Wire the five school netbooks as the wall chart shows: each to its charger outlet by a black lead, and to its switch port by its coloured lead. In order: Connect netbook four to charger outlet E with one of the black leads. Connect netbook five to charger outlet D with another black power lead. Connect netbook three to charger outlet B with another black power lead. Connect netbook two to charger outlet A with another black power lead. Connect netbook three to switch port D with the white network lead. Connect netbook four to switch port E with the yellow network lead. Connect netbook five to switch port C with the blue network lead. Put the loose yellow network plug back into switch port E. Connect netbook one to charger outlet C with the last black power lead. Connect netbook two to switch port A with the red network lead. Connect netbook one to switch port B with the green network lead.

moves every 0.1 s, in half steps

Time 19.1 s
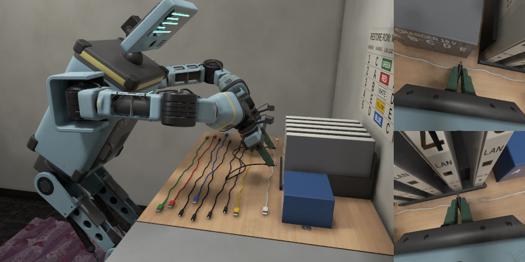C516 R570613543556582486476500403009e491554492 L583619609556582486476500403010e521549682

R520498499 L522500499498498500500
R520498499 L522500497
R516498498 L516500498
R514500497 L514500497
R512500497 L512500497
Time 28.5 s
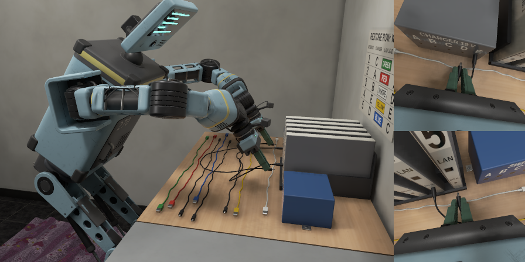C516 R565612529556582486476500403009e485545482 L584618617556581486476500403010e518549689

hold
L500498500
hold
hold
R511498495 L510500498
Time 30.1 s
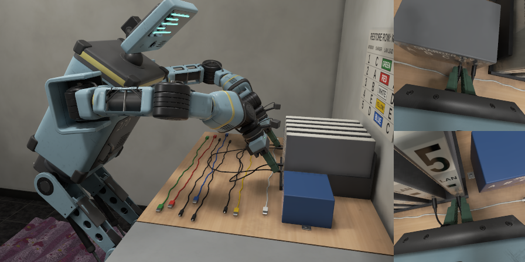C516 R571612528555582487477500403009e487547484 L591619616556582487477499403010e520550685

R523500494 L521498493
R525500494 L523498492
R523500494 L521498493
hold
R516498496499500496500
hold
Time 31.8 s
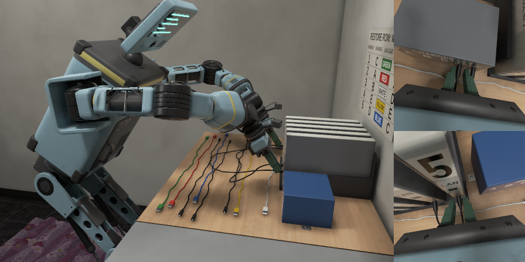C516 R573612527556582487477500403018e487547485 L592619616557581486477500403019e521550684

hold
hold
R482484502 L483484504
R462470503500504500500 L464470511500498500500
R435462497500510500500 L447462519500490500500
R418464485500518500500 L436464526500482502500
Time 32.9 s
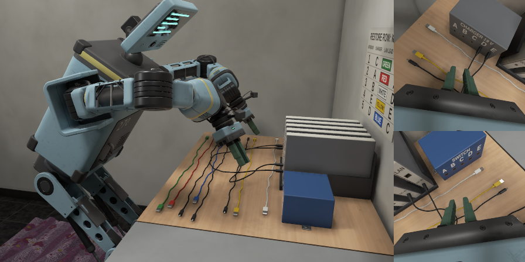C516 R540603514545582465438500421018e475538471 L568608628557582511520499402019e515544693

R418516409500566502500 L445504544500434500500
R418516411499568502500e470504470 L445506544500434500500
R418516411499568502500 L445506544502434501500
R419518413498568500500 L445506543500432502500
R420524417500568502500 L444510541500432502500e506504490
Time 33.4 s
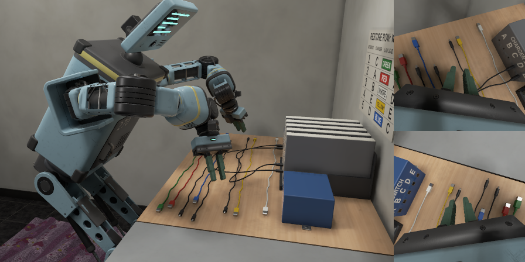C516 R518607490517582445404500472018e465541461 L553609640540582541572499431019e517545691

R431530428500564502500 L451522535502436501500e509500485
R440538441498560500500 L458532529502442500500e509500485
R455542460498550500500 L468540522500452500500e507508488
R471538476500536500500 L479538514500464502500
R485524489500520502500 L489522507500480502500
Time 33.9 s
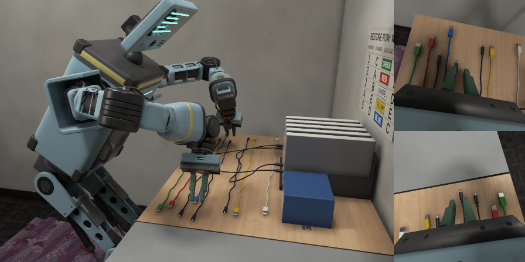C516 R504617477488582444402500521018e459547456 L543617647516582555596500473019e519547687

L496506501
hold
hold
hold
R499518486 L501518512500496500500
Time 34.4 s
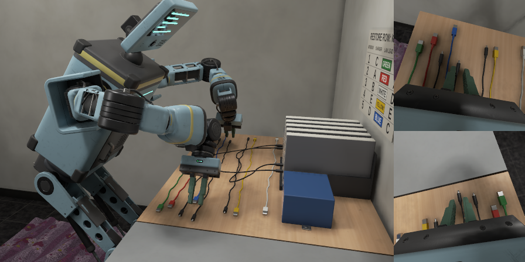C516 R503618476486582444403500524018e459548456 L542618647514582556597500476019e519547687

R496534474 L501536522500494500500
R495538481 L500540518
R498532492 L500534508
R500520498 L500520502
hold
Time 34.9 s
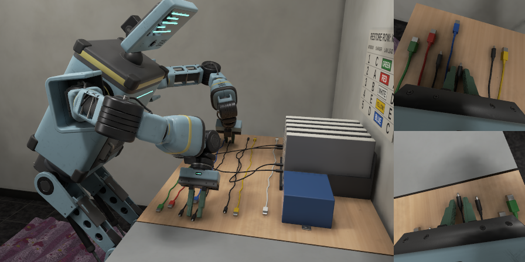C516 R502626473486582444403500524018e458552455 L542626651512582556598500479019e519552689

hold
R500502500500500500481 L500502500500500500482
hold
hold
hold
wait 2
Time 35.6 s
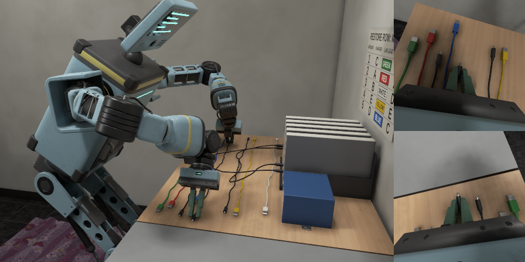C516 R502626473487582444403500524009e458552455 L542626650513582556598500479010e519552688

R496480501 L498482500
R490458502 L490458502
R466440511 L467440506
R435436522e479488491 L444434514e478456528
R418432528e457462484 L426432518e473446531
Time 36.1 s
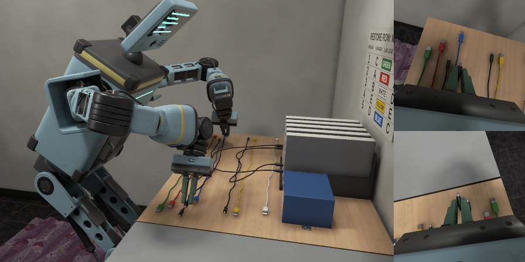C516 R495615475487582444403500523009e453548452 L536615652513582556598500478010e515546693

R413432532500496500500e458444490 L420430520500502502500e468452530
R429432546500484500500e478450501 L434432516502516501500
R460436561499472502500e507456511 L457434511502530501500
R509448572499454502500e543458531 L500446498500546502500
R553464580499442502500e566464543 L536464489500558502500
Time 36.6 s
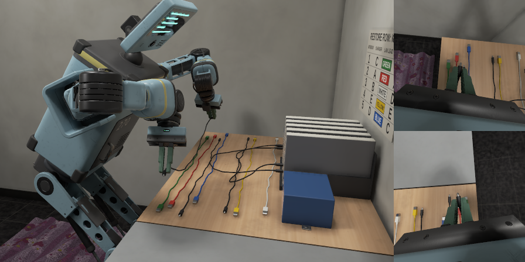C516 R482598489499582442400501502009e451535454 L523598655524582552591500458010e507536701

R578476584500436502500e570468551 L557476482500566500500
R590482581502434500500e559476549 L563482480500568500500
R594488580502436500500e552482545 L563488478500564500500e475522533
R594492582502438500500e550488545 L563494478500562498500e473526531
R595498584500444498500e550496543 L565502480500556498500
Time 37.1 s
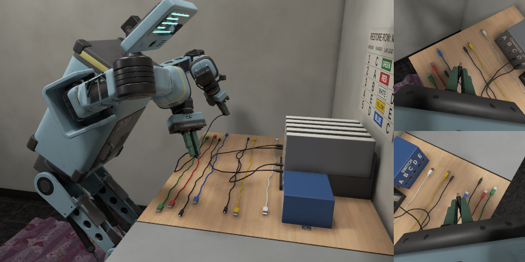C516 R506593511530582451416499446009e467529467 L539593649550582530551501414010e501539709

R593504584501448498500e549502548 L565510478498552500500
R591512587502452500500e550508552 L561520479498548500500
R589516587502456500500e549518550 L559526479500544500500
R587520586501464498500e553532555 L559532479500538500500
R585524586501468498500e549530556 L557538480498532500500
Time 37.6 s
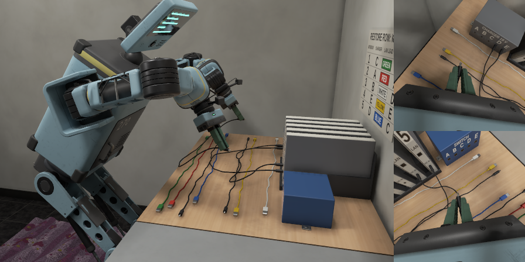C516 R530596534548582468445499417009e481532481 L556598644557582507510501401010e498543712

R585528586501468498500 L555540482498530500500
R583528587502470500500 L555540482498530500500
R585528584502470500500 L557540480500530498500
R585530576501472498500 L557544480500528498500
R581532554500478498500 L559544481498520500500e527502475
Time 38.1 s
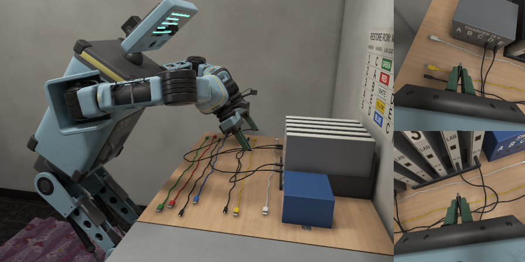C516 R553604556554582482469500405009e492540498 L571609639557581490483501402010e502547709

R576534533500486498500 L561540481498514500500e533500467
R570534508501492498500 L562534483500508500500
R562532491 L556532484
R552524485 L550524486
R542516488 L541516490
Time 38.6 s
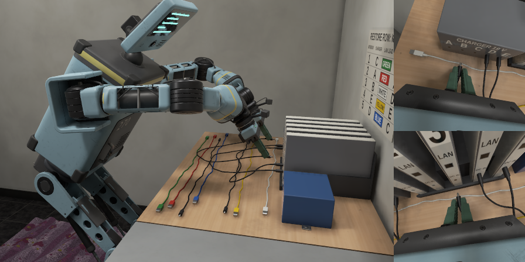C516 R570612559556582486476500403009e496548506 L587618634556582486476500403010e511548700

R523508494 L521508495
R507502496
hold
L500500500
hold
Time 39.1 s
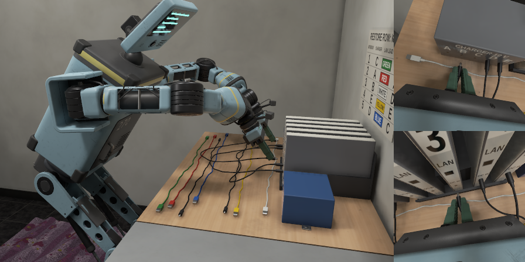C516 R573613558556581486476500403009e496549507 L589619634556582486476500403010e513548698

hold
hold
R512500497 L510500498
R522498497 L519500495498498500500
R522500497 L521500495
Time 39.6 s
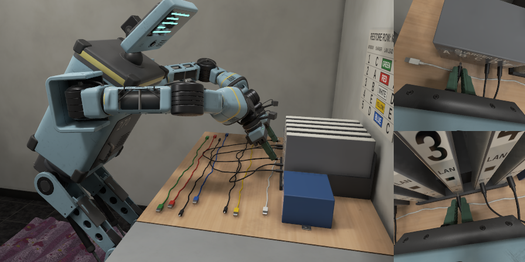C516 R576612558556582486476500403009e497550508 L592619633556582486477500403010e514549696

R518500498 L518500498
R514500497 L514500499
R512498497 L512500497
R510500498
hold
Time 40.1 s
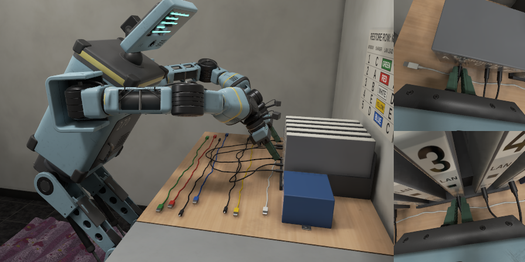C516 R578612557556582486476500403009e497551510 L594619633556582486477500403010e515549694

hold
R514500497 L512500497
R519500495 L519500495
R525500494 L523500494
R527500493 L525500494
R523502494 L523502494
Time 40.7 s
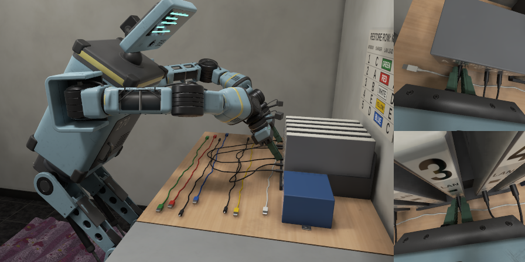C516 R580612557555583486476500403009e497552511 L596619632555583487477500403010e516549692

hold
hold
R508500498 L508500498
R498500500 L498500500
L496500499
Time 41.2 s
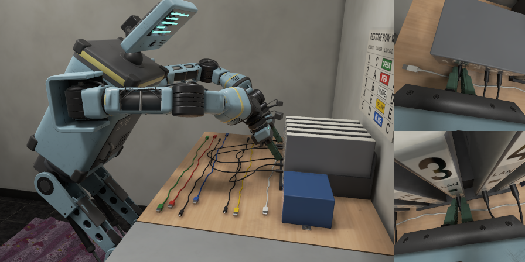C516 R580612557556582486476500403009e497551510 L596619632556582486477499403010e516549693

R498500499
hold
hold
R498500500500500500510 L498500499500500500510
R498500500500500502509 L498500499500500500509
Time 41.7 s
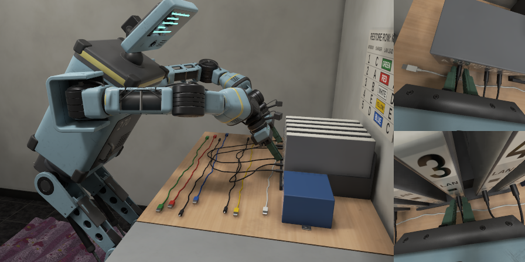C516 R580613557556582487477500403020e497551510 L596619632556581486477500403020e516549693

L498500500
hold
R500500500
hold
hold
R482484502 L483484506
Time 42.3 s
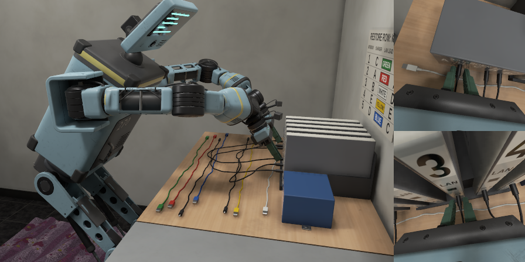C516 R579612557556582487476500403018e497551510 L595619632556582486477500403019e516549694

R461468501500504500500 L464470511500498500500
R435460493500510498500 L447460517500490500500
R417466479500518500500 L438464524500482500500e468478537
R413474456500530502500 L439470529500472500500
R416484434499542502500e479466458 L447480534500460502500
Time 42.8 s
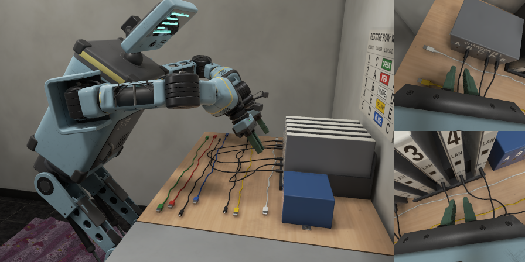C516 R560604551553582477460501408018e493543500 L581610639558581496493499400019e508545702

R425494413499552502500 L457488533500450502500
R436504398500558502500 L467494535500444500500
R444512390500562502500 L473500533500440500500
R449514385499564502500 L477502532502438501500
R449516385499564502500 L477504532502438501500
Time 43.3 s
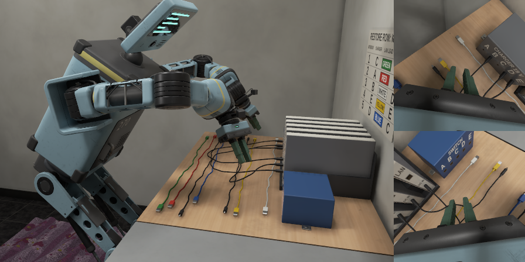C516 R543605523533582453418500443018e487540487 L572609648551582526546500411019e510544701

R448518383498566500500 L477504532500438500500e520496472
R449516387498566500500 L477504532500438500500e518492473
R450518391500564500500 L477506532500438500500
R454528404500562502500 L478520528500440502500
R460538419500560502500 L481532523500442502500
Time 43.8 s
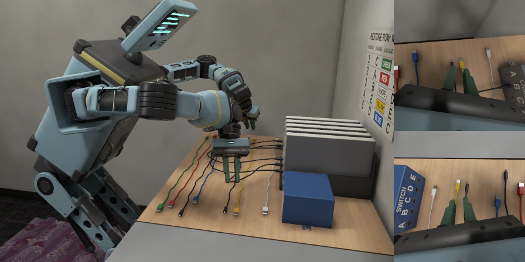C516 R530611495501582443400500499018e479545473 L566612656528582549587500450019e514544694

R469544442498552500500 L485540516502450500500
R481540464498538500500 L488538511502464500500
R492522483500520500500 L493522506500480500500
hold
hold
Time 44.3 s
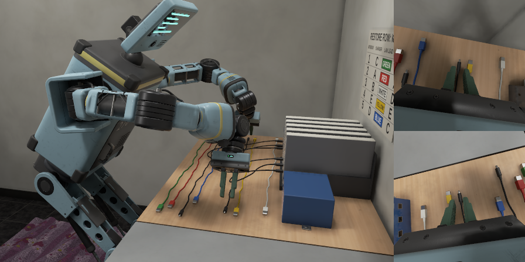C516 R526618488487582444403500522018e477550471 L564618658516582555596500472019e518549690

R500500500 L500500500
hold
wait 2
R497518488 L505518513500494500500
R494534477500502500500e497510495 L508536525500490500500
R495540481 L507542521500492500500
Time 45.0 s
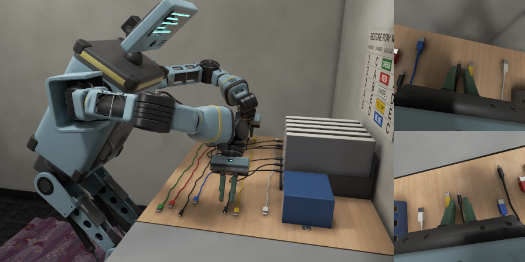C516 R525621485487582444403500522018e477551470 L565622661514582556597500475019e518550690

R498532492 L502532510500496500500
R500520498 L500518502
hold
hold
R500502500500500500482 L500502500500500500481
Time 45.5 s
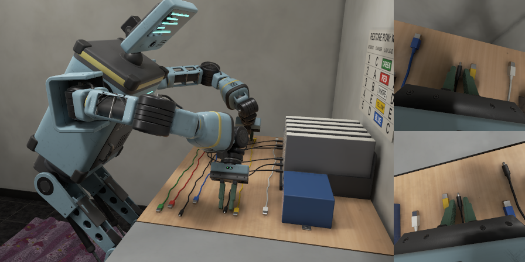C516 R525626484487582444403500523018e477553470 L565626662513582556597500477019e518553690

hold
hold
L500502500
hold
hold
R498480500 L498480500
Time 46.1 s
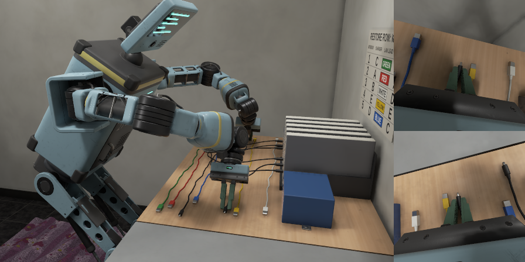C516 R525625484487582444403500523009e477553470 L565626662513582556597500477010e518553690

R490458502 L490460502
R462448512 L463448509
R427452522e471460476 L432450517e468474547
R406452527e463446476 L411450522e458476556
R394452528e465436482 L401452524e450482556
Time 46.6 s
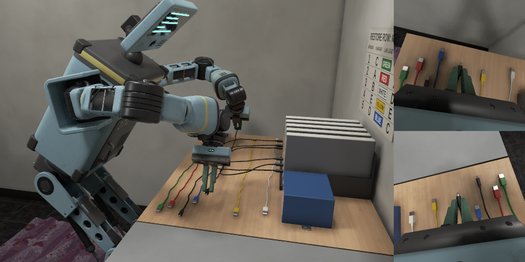C516 R509612489488582444403501522009e470544465 L550613665514582555597499477010e511547700

R388454532e463444482 L397452525
R391452533499500502500e468462485 L395452526502500501500
R405450542499492502500e482456500 L406448521502510501500
R425452554499480502500e499440521 L423450515500522502500
R474456568500462502500e523444544 L466456504500538502500
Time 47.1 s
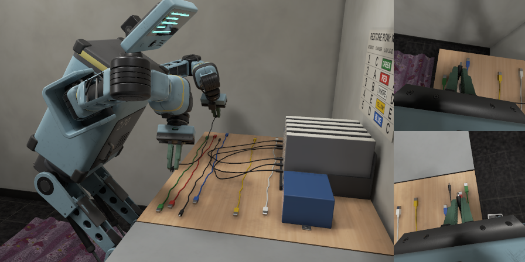C516 R485599501494582443401501511009e464530464 L527599670521582554594499465010e497545714

R524464579500446502500e541458556 L508466490500552502500
R565474581500438502500 L542474477500562502500
R588482579500434502500 L557480474500568500500
R596486581500434500500 L563486470500568500500
R595490584500436500500e537494551 L565492470500564498500
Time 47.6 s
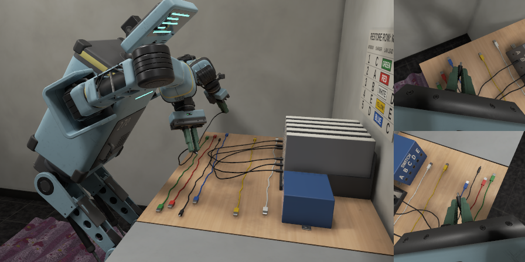C516 R505593523526582448411499455009e476523479 L539593664546582534558501419010e491546718

R595496584502440500500e532496548 L565500470500560498500
R595502586501444498500e533508543 L563506470500556500500
R596508588501450498500e540530546 L563516470500550500500
R591514587502456500500e538530546 L561524471498544500500
R589520587502460500500 L559532471498540500500
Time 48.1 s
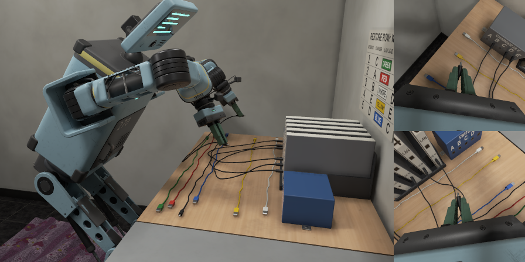C516 R530595546546582466441499419009e486527492 L556597656557582509515501401010e489547719

R588526588501464498500 L557536472498534499500
R586530588501468498500 L553542473498532500500
R588530588501468498500 L555544472500532500500
R587530584502470500500 L555542472500530500500
R585530578502472500500 L557542474500528500500e531496476
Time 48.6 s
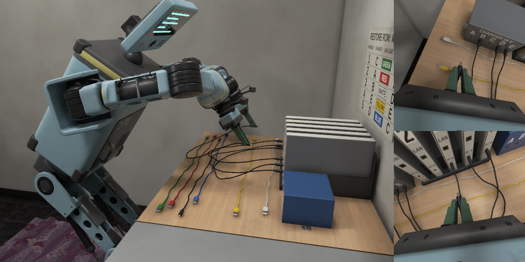C516 R553603569553582480467499406009e495536510 L571608648557582492485501401010e495549715

R582532558501478498500 L560544475498522500500
R578534534501484498500 L560542477498514500500
R573534511 L561538481
R564532492 L560532483500502498500
R552524487 L550524488
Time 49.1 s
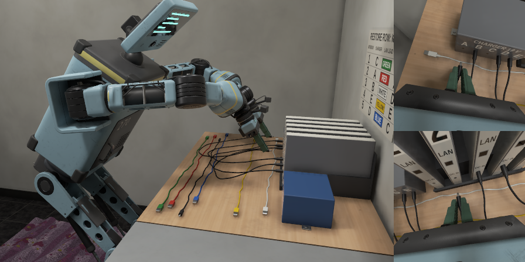C516 R572611574555582486476500403009e498546521 L587617643556582486476500403010e506550706

R542516488 L541516490
R525508492 L523506494
hold
hold
hold
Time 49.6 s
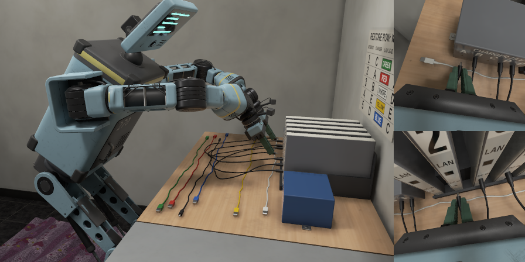C516 R576612573556582486476500403009e498549523 L591619642557581486476500403010e509550702

hold
R512500497500498500500 L512500497
R519500495 L519500495498498500500
R520502497 L519502493
R516500498 L516500496e509492487
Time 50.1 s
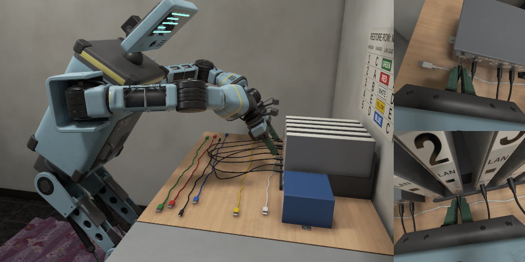C516 R580613572556582487477500403009e499550524 L595619641556581486477499403010e511551700

R514500499 L514500497
R512500497 L512498497
L507500496
hold
hold
hold
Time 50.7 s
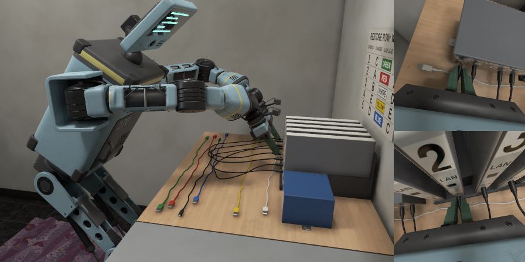C516 R581612572556582486476500403009e499551525 L596619641556582487477500403010e512549698

R512500497 L511500495
R519500495 L519500493
R523502494 L523500492
R525502494 L525500492
R523502494 L521500493
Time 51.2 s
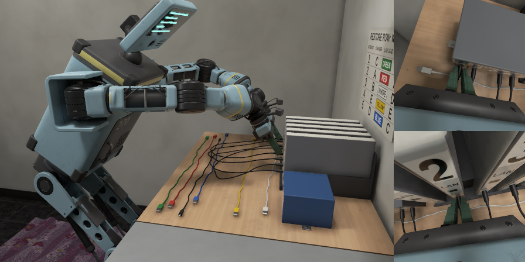C516 R583612571554583487477500403009e499552527 L598619641555583487478500403010e514550696

hold
hold
R506502499 L507500496
R498502499 L500500498
R496502499 L498500499
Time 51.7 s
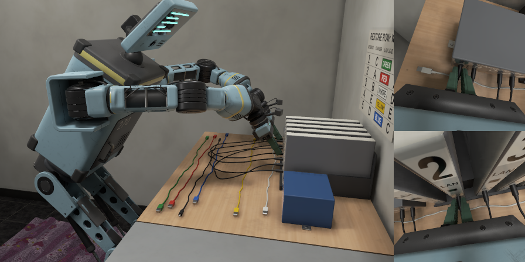C516 R583612571556582487477500403009e499552526 L598619641556582487477500403010e513550697

hold
hold
R498500499499500502510 L500500498500502500510
R498500499499500502509 L500500498500502500509
R498500500500500500500 L498500500500500500500
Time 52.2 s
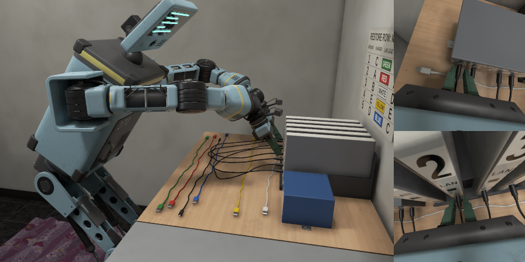C516 R583612571556582486477500403018e499552526 L598619640556581486476500403019e513550698

hold
R500500500
hold
hold
R484486502 L484486504
R463470501500504502500 L467470510500498500500
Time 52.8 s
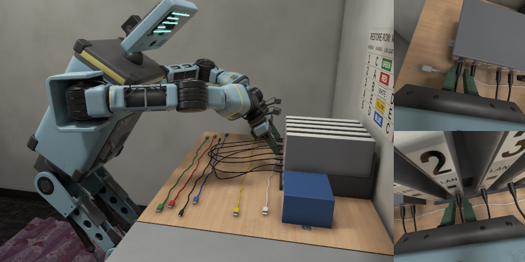C516 R581611572556582487477500403018e499550525 L595617641556582486477500403019e512549699

R440462492500510502500 L450462516500492502500
R422466478501516504503 L444466522501484504504
R421474454502526508500 L448470525501474506500
R427480431505536511500 L459478525500464508500
R445492411508546515500e483478438 L481486523500456510500e508486490
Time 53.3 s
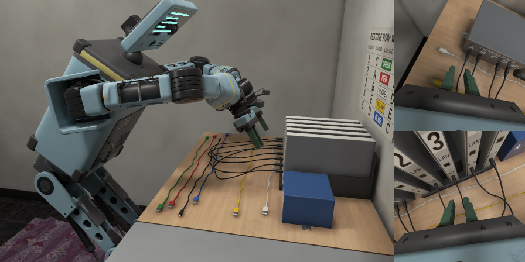C516 R561603560547585477455501411021e496540511 L583609647554584499500499400023e505547706

R463502394510552516500e483490440 L501494520500452510500e522484474
R477510382512556516500e482502434 L513498519499448513500e528484464
R483514381514556515500e479512431 L519502518497448513500
R485514380515556513500e475512430 L521502518497448511500
R485512382515554511500 L520504516497446511500
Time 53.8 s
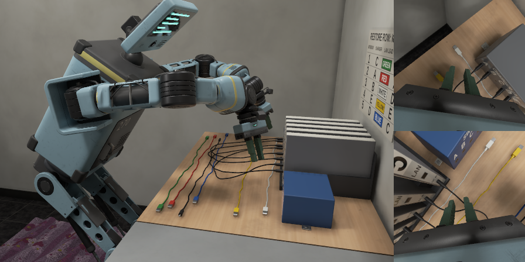C516 R555606529522593471417503445021e490541493 L587609653539590520546499411023e512544697

R487512382516554508500 L520504516494446510500
R488514384518554506500 L520504516492448510500
R486514384517556504500 L521504518492448508500
R489518387517556502500 L522508515492448508500
R497528396514556499500 L528520512493446506500
